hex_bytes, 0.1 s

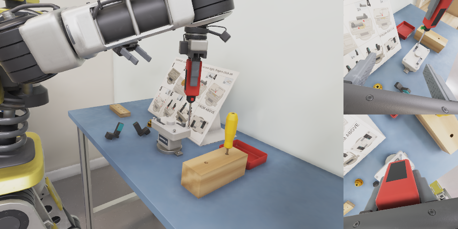R 71 152 719, 0 100 0, 12 0 -99, 42. L -105 124 906, 77 53 -35, -42 1 -91, 84. Base. Camera 1256, 2 35 94, 100 -6 0

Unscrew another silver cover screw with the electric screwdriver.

7FF8077FC800800800B6A8008008008008008003CE800800800
